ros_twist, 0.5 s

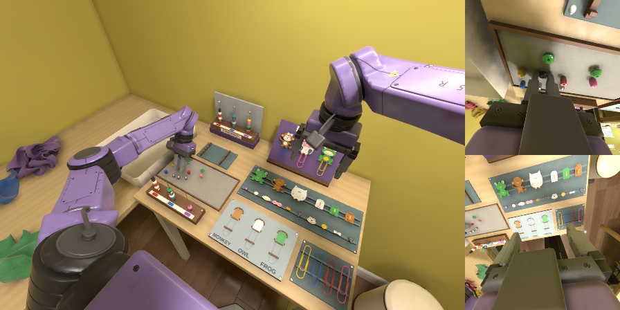R 488 39 286, 0 0 -100, 0 -100 0, 94. L 446 499 9, -42 -1 -91, 2 -100 0, 18. Base. Camera 117 42 653, 57 36 -74, 53 -85 0

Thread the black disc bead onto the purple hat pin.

right_twist: {linear: {x: 0.000, y: 0.000, z: 0.000}, angular: {x: 0.00, y: 0.00, z: 0.00}}
right_gripper: {position: 0.094}
left_twist: {linear: {x: -0.013, y: -0.023, z: 0.074}, angular: {x: 0.00, y: 0.00, z: 0.00}}
left_gripper: {position: 0.014}
cmd_vel: {linear: {x: 0.000, y: 0.000}, angular: {z: 0.000}}
